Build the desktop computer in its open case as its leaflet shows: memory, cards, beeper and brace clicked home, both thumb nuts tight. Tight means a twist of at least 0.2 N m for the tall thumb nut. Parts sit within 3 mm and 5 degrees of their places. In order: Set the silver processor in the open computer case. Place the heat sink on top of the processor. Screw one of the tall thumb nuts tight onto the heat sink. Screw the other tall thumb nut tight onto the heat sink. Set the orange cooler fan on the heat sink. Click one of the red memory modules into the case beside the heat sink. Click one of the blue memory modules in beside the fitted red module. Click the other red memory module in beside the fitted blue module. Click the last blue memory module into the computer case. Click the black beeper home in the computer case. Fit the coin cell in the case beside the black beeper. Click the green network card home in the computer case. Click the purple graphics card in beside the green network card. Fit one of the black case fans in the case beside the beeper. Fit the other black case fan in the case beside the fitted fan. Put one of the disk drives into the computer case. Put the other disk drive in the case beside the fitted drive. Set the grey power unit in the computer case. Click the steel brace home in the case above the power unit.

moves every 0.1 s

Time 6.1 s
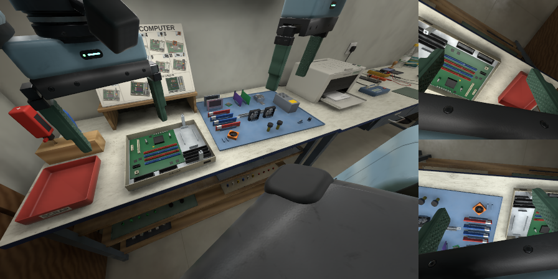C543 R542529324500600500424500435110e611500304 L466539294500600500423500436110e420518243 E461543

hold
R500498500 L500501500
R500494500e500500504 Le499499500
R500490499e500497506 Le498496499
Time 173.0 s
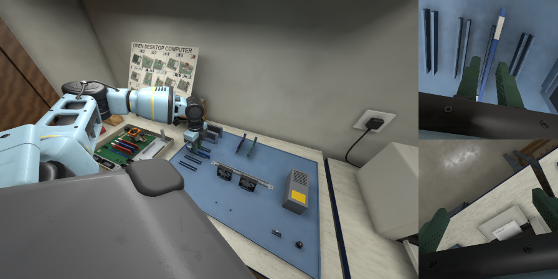C541 R600530192500600500433500574110e585504122 L485620364500600500549500587022e414547342 E549541

L500511500
hold
hold
L500499500501500500478
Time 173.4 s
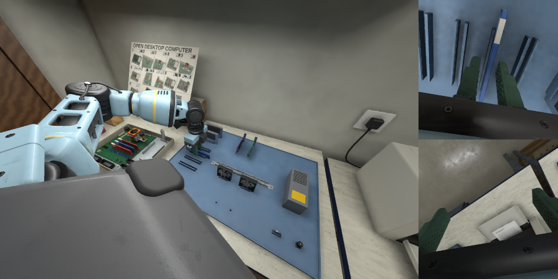C541 R600530192500600500433500574110e585504122 L485623364499600500549500587022e415547342 E549541

hold
L500500500
L499501499499500500500
L499499499
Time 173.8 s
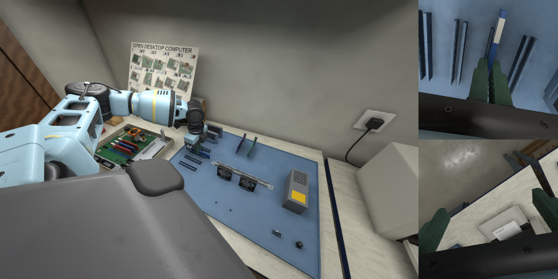C541 R600530192500600500433500574110e585504122 L485622364500600501549500587004e414547342 E549541

L499492499
L500484498
L500478498
L500476500
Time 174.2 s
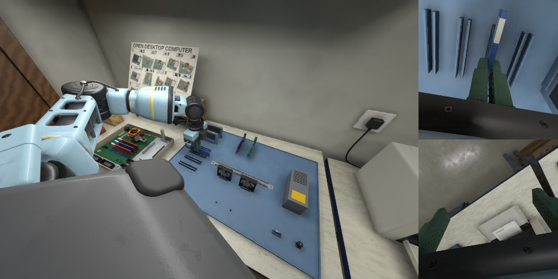C541 R600530192500600500433500574110e585504122 L485616364500600500549500587004e413546342 E549541

L500485500
hold
L500500501
hold
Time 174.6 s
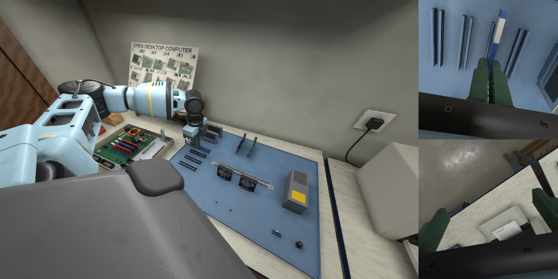C541 R600530192500600500433501574110e585504122 L485612364500600500549500587004e413546341 E549541

L499497500
L494484500
L486471500500499500500
L472468500
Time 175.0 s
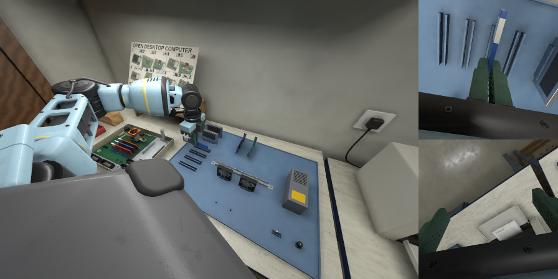C541 R600530192500600500433500574110e585504122 L482606364500600500549500587004e409545340 E549541

L458473500500499500500
L450482500500499500500
L446489500500499500500
L445495500500499501500
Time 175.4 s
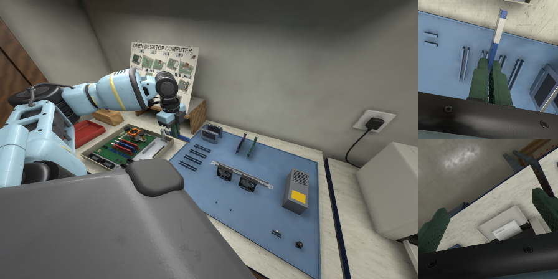C541 R600530192500600500433500574110e585504122 L462597364501600501547499588004e393546328 E549541

Re500500499 L445498500500498501500e467510467
L445500500e470513465
L445500500500499500500
L445500500500498501500
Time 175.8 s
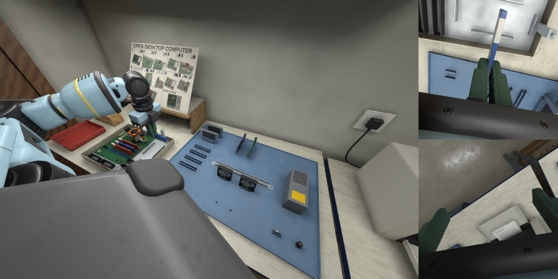C541 R600530192500600500433500574110e585504122 L437597363500600501545499589004e380551313 E549541

L445500500
L446501500500499500500e484507469
L445504500500498500500e486506470
L446508500e489505473
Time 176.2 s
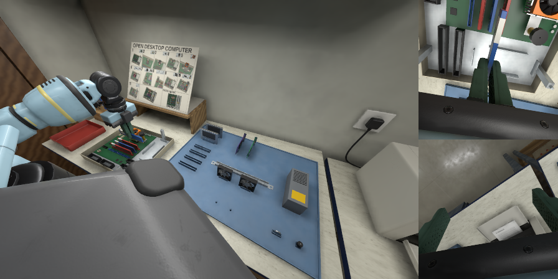C541 R600530192500600500433500574110e585504122 L416597363500600500544500590004e372553298 E549541

L449514500500499501500e491503476
L455526500e494506480
L464535500500499500500e496507485
L479536501e498506491
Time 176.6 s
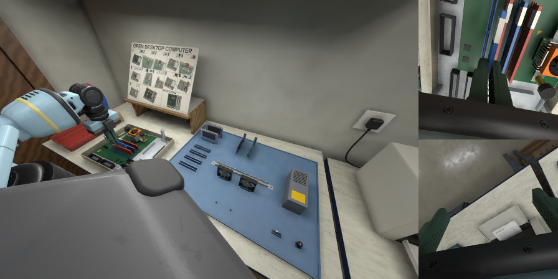C541 R600530192500600500433500574110e585504122 L393608363500600500542500591004e369555290 E549541

L492531500e500506497
L499517500
hold
hold
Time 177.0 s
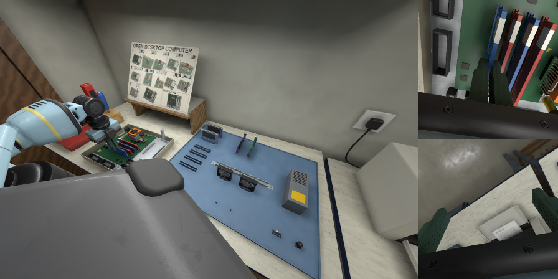C541 R600530192500600500433500574110e585504122 L391617363500600500542500591004e369557289 E549541

hold
L501505500
L501509500500499500500
L501508500
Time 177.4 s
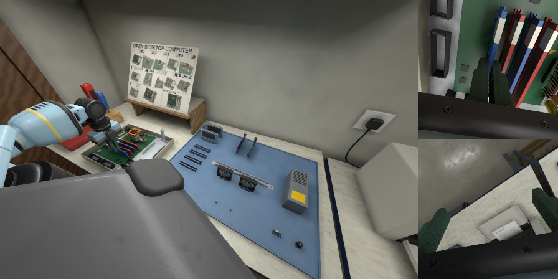C541 R600530192500600500433501574110e585504122 L391619363500600500541500591004e369557289 E549541

L501506500
L500505500
L500504500
L500503500
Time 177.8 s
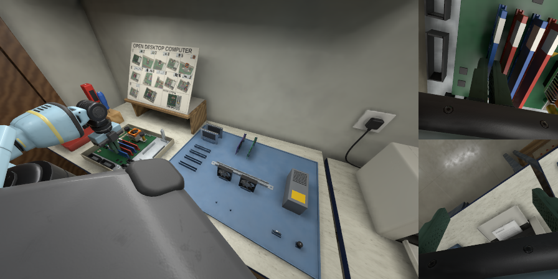C541 R600530192500600500433500574110e585504122 L391621363500600500541500591004e369558289 E549541

L500503500
L500504500
L500505500
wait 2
L500501500
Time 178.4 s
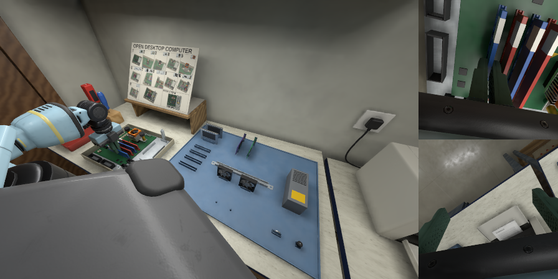C541 R600531192500600500433500574110e585504122 L391621363500600500541500591004e369557290 E549541

L500499500
L501498500
hold
hold
L501498500500500500514
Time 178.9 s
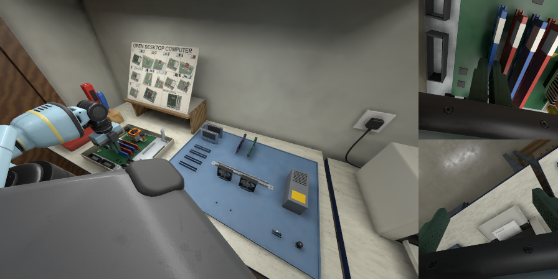C541 R600530192500600500433501574110e585504122 L391621363500600500541500591004e369557289 E549541

L501498500500500500505
hold
hold
L499492500
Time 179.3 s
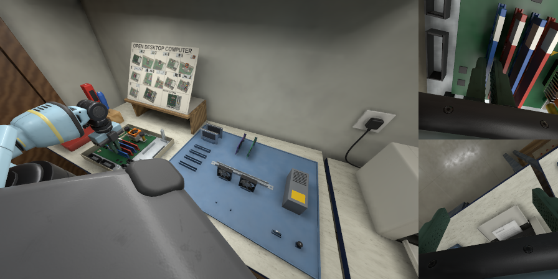C541 R600530192500600500433500574110e585504122 L391621363500600500541500591008e369557290 E549541

L499477500e499498498
L505466497e499498498
L516460494e499494500
L528466489e500493503
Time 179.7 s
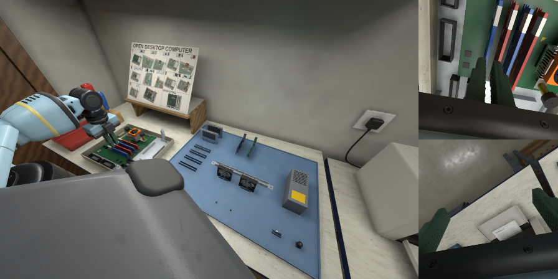C541 R600530192501600500433501574110e585504122 L394607362500600501541499591008e369555289 E549541

L540478484500499500500e501497504
L547489481500498500522e502500506
L549496480e504500511
L550499479499499500500e505498515
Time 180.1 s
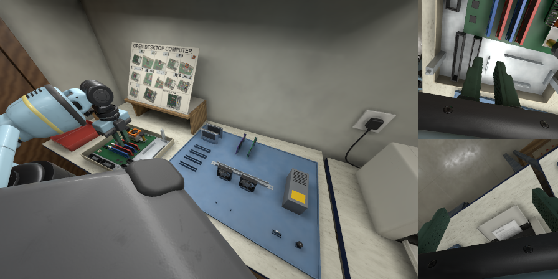C541 R600530192500600500433501574110e585504122 L411601355499600501539499592016e370555291 E549541

L550500480499498499500e507498519
L549501480e509498522
L549501480500499500500e511498526
L550500480500499500500e514495531
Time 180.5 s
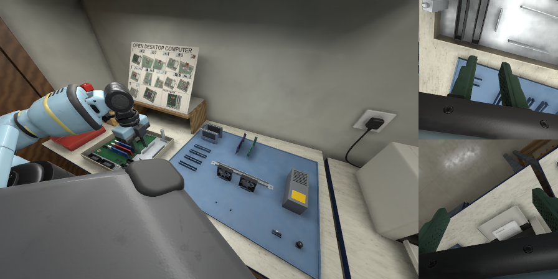C541 R600530192500600500433501574110e585504122 L433600346500600501537500593030e373553301 E549541

L549500480499498499500e519494534
L550501480e524494538
L550500480500499499500
L550500479500499500500
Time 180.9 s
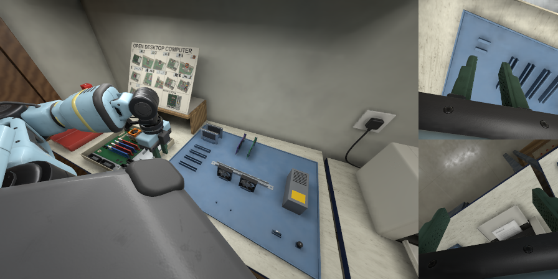C541 R600530192500600500433501574110e585504122 L458601337500600501535499594030e384550318 E549541

L548500479499498500500
L549500478
L549500477500499499500
L547500476500498499500
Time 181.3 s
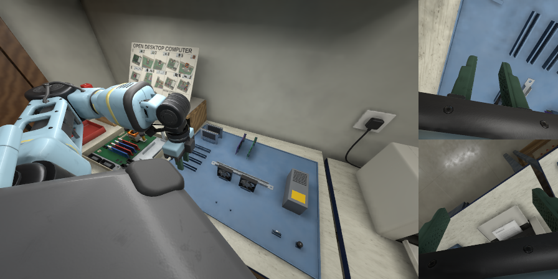C541 R600530192501600500433501574110e585504122 L477601328499600500534500594030e404544336 E549541

L547500475e557488529
L546500474e562487523
L546500473500499499500e562489518
L546500472499498499500e563491512
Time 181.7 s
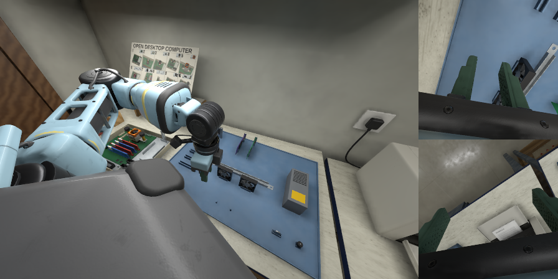C541 R600530192501600500433501574110e585504122 L498601317500600501532500595030e431539347 E549541

L545500472
L545500471500499500500
L544500472500498500500
L544500472e557496492
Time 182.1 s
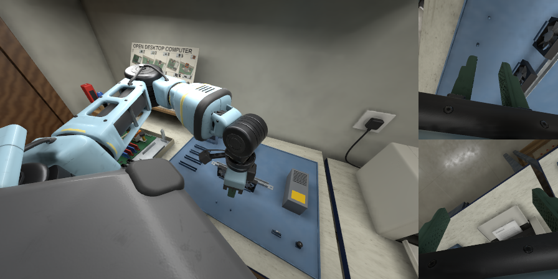C541 R600531192500600500433501574110e585504122 L520601303499600500529500596030e459538348 E549541

L545500471500499499500e555496488
L545500471500499499500e553498484
L545499471e552499479
L544501472500498500500e547501478
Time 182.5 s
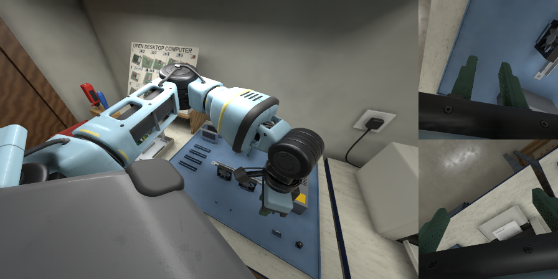C541 R600530192500600500433501574110e585504122 L540600290499600500527500596030e483536341 E549541

L545502472e546503474
L544508472499499499500e542505472
L542517473499499499500
L534522480500499499500
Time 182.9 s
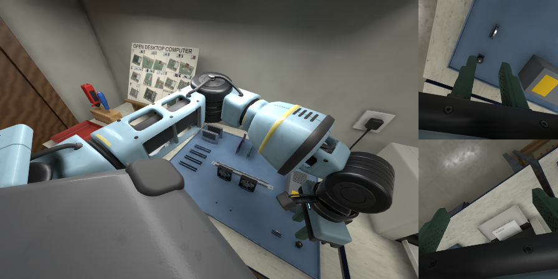C541 R600531192501600500433501574110e585504122 L558603280500600500525500597030e503539329 E549541

L519529488
L509523495
hold
L500502501
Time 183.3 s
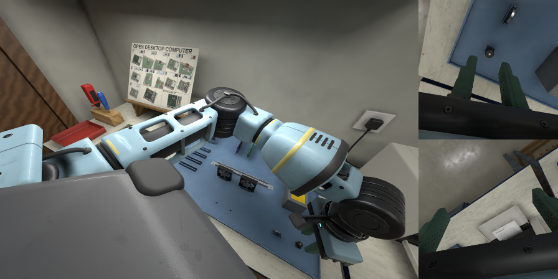C541 R601531192500600500433500574110e586504122 L566614275500600500525500597030e508545324 E549541

hold
hold
L499514501
L499526501500499500500
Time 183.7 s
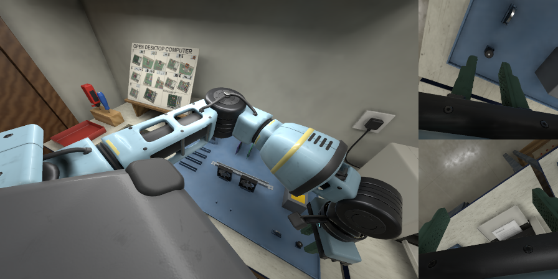C541 R601531192500600500433500574110e586504122 L566616275500600500525500597030e508546324 E549541

L499527500
L500519500e501508499
L500511500
hold
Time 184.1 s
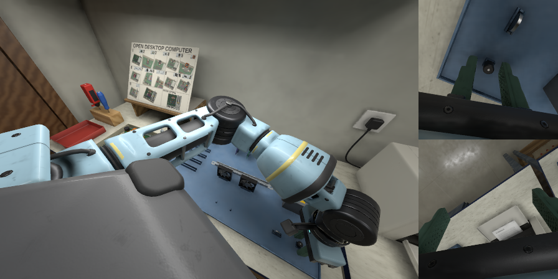C541 R600530192500600500433500574110e585504122 L565624275500600500524500597030e508550324 E549541

hold
L500500500500500500470
hold
hold
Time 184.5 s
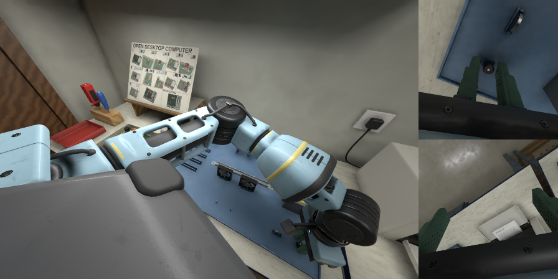C541 R600530192500600500433501574110e585504122 L565624275500600500524500597015e509550324 E549541

hold
L500499500
L500492500
L500484500
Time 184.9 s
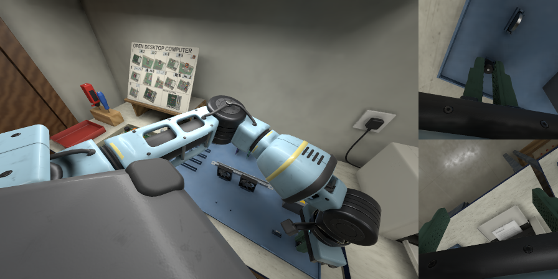C541 R600530192500600500433501574110e585504122 L565623275500600500524500597013e508550324 E549541

L500478500
L500477500
L500485500
hold
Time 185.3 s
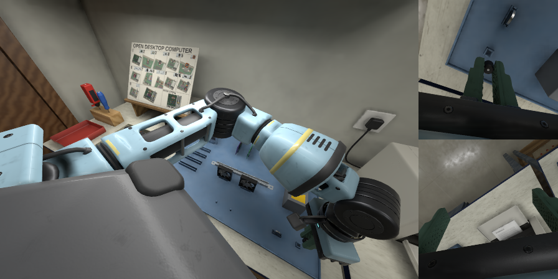C541 R600530192500600500433500574110e585504122 L565614275500600500524500597013e508545324 E549541

hold
L496484503
L490469507e489480510
L478467515e479478518
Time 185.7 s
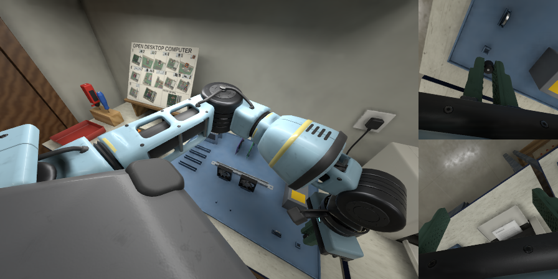C541 R600530192500600500433500574110e585504122 L563608277500600500524500597013e506541327 E549541

L466473521500500500500e468481525
L459482526e461488528
L456490528e456494528
L454496528500499501500e454497525
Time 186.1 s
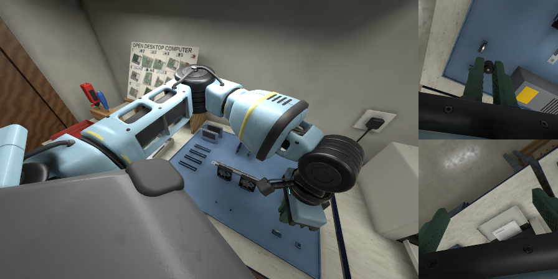C541 R600530192500600500433500574110e585504122 L546599287501600500524500597013e489535338 E549541

L454498529e450499523
L454501529e448503520
L454501529500499500500e444500516
L454501529
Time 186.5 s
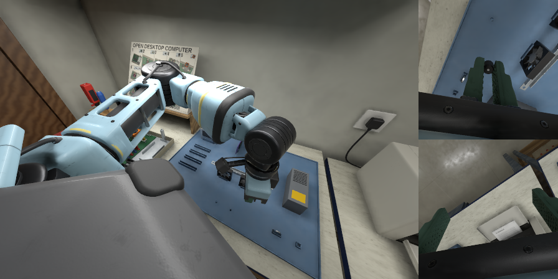C541 R600530192500600500433500574110e585504122 L526599299501600500522500597013e465535347 E549541

L454500529
L454501528
L455500528
L455500528500499501500
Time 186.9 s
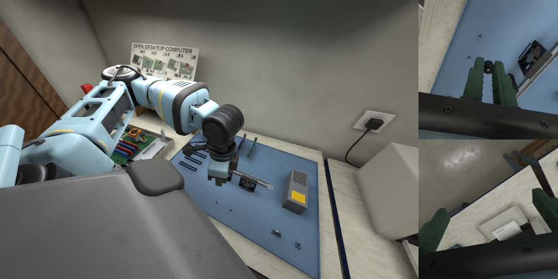C541 R600531192500600500433500574110e585504122 L506599312501600500522500598013e437539348 E549541

L455500528
L454500528
L453500527501499500500
L453500527
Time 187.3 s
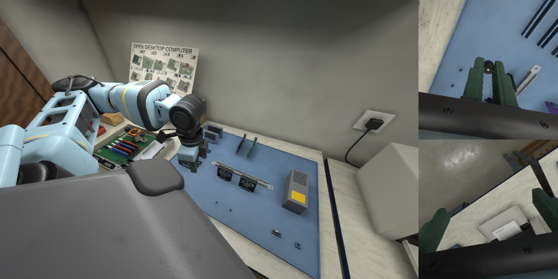C541 R600531192500600500433500574110e585504122 L488599323501600499521500598013e409543339 E549541

L453500525
L452500524e452513461
L451500523e458516459
L451500521500499501500e463516459
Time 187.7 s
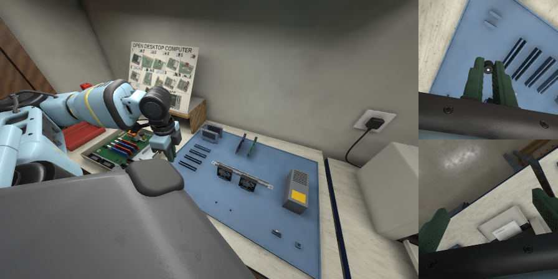C541 R600530192500600500433500574110e585504122 L464598334502600500521500598013e387548322 E549541

L450500520
L451500518
L450500517e477509461
L450500517501499500500e482511463
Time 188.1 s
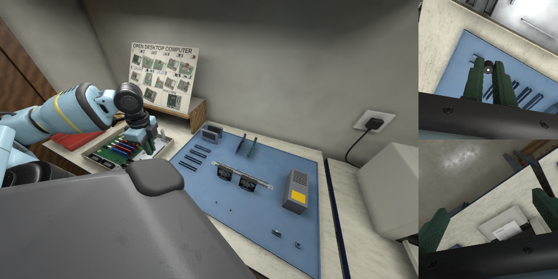C541 R600531192500600500433500574110e585504122 L441599342501600500520500598013e375554304 E549541

L449500517e486506467
L449500517e488497471
L450500516e490491477
L450499517500499501500
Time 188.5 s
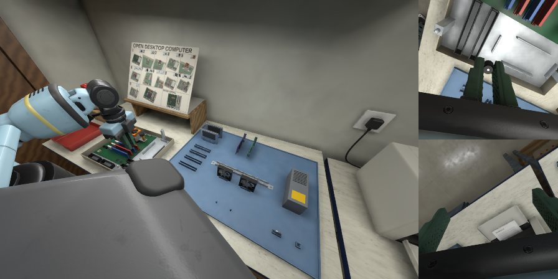C541 R600530192501600500433500574110e585504122 L422599349502600500519500598013e369553291 E549541

L449500517
L449500517e497499489
L450500517e498502492
L450500517501499500500e499501496
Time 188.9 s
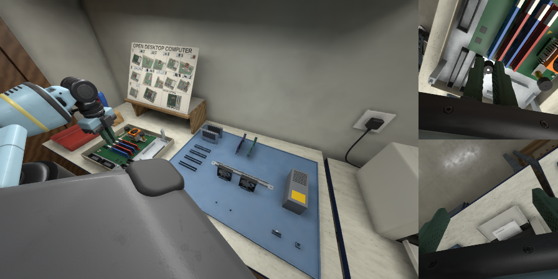C541 R600530192500600500433500574110e585504122 L396599357501600500518500598013e368552285 E549541

L450502517e500500500
L450508517
L453515516
L461526514500499500500
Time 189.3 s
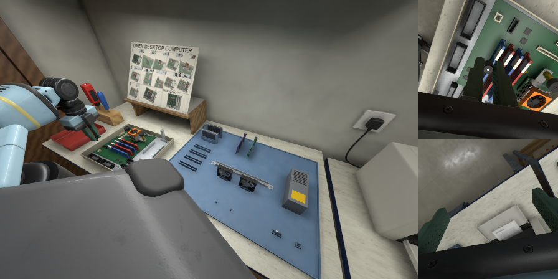C541 R600530192500600500433500574110e585504122 L374602363502600500517500599013e368552287 E549541

L470536511
Re500500500 L483536507e503512506
L495530503
L501518501
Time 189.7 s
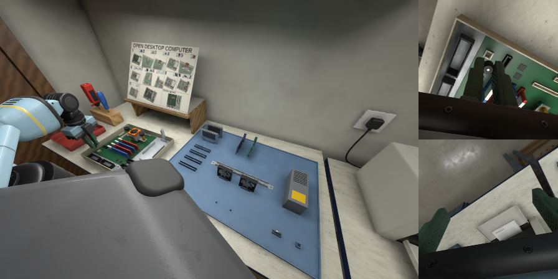C541 R600530192500600500433500574110e585504122 L365615366502600500516500599013e369556290 E549541

hold
hold
hold
L499505500
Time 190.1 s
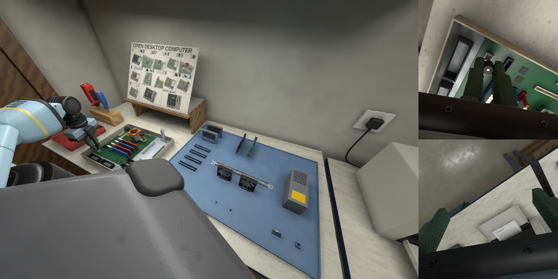C541 R600530192500600500433500574110e585504122 L365618366502600500516500599013e369556290 E549541

L499510500
L500509501
L500506501
L500505500
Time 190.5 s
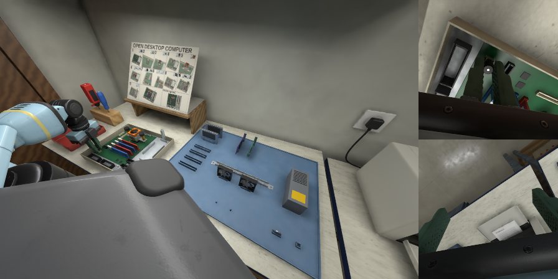C541 R600530192500600500433501574110e585504122 L365622366502600500516500599013e369557290 E549541

L500504500
L500504500
L500505500
hold
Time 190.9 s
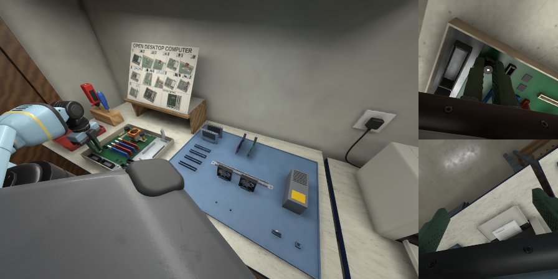C541 R600530192500600500433500574110e585504122 L365623366502600500516500599013e369557290 E549541

hold
L500504500500500500500
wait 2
L500501500
L500499500
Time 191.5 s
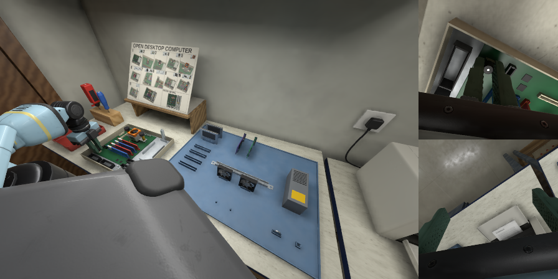C541 R600530192500600500433500574110e585504122 L365623366501600500516499599013e369557290 E549541

hold
hold
L500499501500500500514
L500499501500500500506
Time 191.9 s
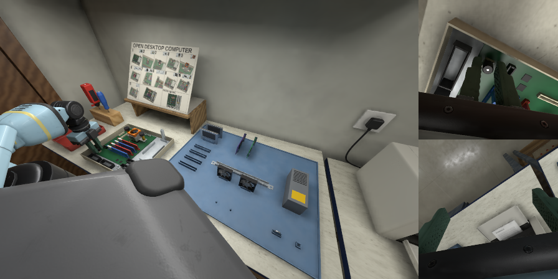C541 R600530192500600500433500574110e585504122 L365623366501600500516500599018e369557290 E549541

L500499500
hold
L500497500
L500484500
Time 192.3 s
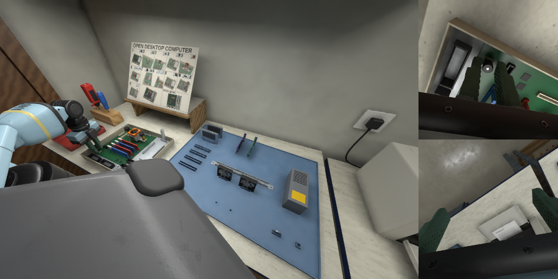C541 R600530192500600500433501574110e585504122 L365621366501600500516500599019e369557290 E549541

L502470499e498493497
L509461496e497492495
Re500500500 L519459494500501500500e497490494
L532468490500502500500e497492491
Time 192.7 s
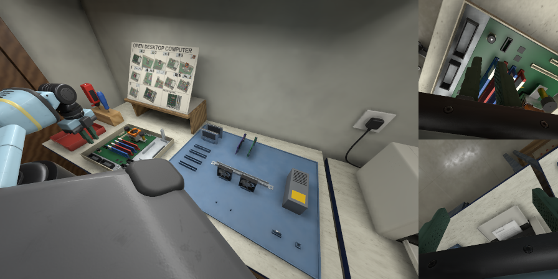C541 R600530192500600500433501574110e585504122 L371604365501600501517499598019e368553288 E549541

L543480486499502500503e498498493
L549490484499502500500
L551497483500503500500
L551500483500503500500e500501500
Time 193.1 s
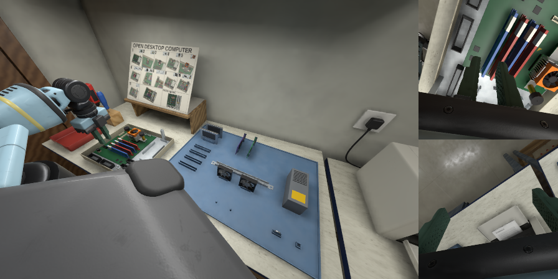C541 R600530192500600500433501574110e585504122 L392600358500600501521499598022e367552285 E549541

L551500483499502499500e502503506
L552501484499503499500e502503508
L552501484e503502513
L552501483500503499500e505498516
